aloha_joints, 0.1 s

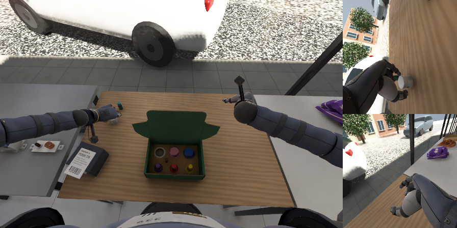R joints 42 55 -67 115 4 -80 147, 579 -279 196, 65 27 -71, 38 -93 0, 39, tips 15 10 124, 15 83 125, 6 44 74, -10 40 66, -21 39 59. L joints 65 57 -107 85 32 -7 5, 574 319 40, 44 24 -87, -47 88 0, 30, tips 15 -16 125, 15 -78 126, 6 -44 74, -10 -41 66, -21 -39 59. Torso joints 805. Base. Head 0 54. Camera 123 0 706, 58 0 -81, 0 -100 0
[1.128, 0.996, -1.876, 1.484, 0.565, -0.118, 0.080, 0.31, 0.015, -0.016, 0.125, 0.015, -0.078, 0.126, 0.006, -0.044, 0.074, -0.010, -0.041, 0.066, -0.021, -0.039, 0.059, 0.740, 0.953, -1.161, 2.004, 0.067, -1.388, 2.570, 0.40, 0.015, 0.010, 0.124, 0.015, 0.083, 0.125, 0.006, 0.044, 0.074, -0.010, 0.040, 0.066, -0.021, 0.039, 0.059, 0.805, 0.000, 0.000, 0.000, 0.001, 0.950]

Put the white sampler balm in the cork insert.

[1.109, 0.992, -1.860, 1.474, 0.556, -0.115, 0.081, 0.26, 0.015, -0.019, 0.124, 0.015, -0.073, 0.126, 0.006, -0.043, 0.074, -0.010, -0.041, 0.066, -0.021, -0.039, 0.059, 0.740, 0.953, -1.161, 2.003, 0.067, -1.387, 2.570, 0.40, 0.015, 0.009, 0.124, 0.015, 0.083, 0.126, 0.006, 0.044, 0.073, -0.010, 0.040, 0.066, -0.021, 0.039, 0.059, 0.805, 0.000, 0.000, 0.000, 0.000, 0.948]
